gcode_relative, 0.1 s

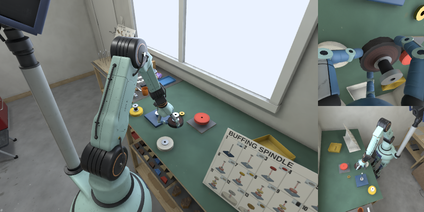R 478 89 86, 24 -19 -95, 75 -58 31, 83, tips 0 -26 133, 54 28 147, -54 28 147. Base. Camera -147 -400 824, 58 54 -61, 64 -76 -6

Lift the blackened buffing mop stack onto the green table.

G91 G1 X0.0 Y-0.5 Z-11.6 A-0.1 B-0.2 C-3.5 S67.8
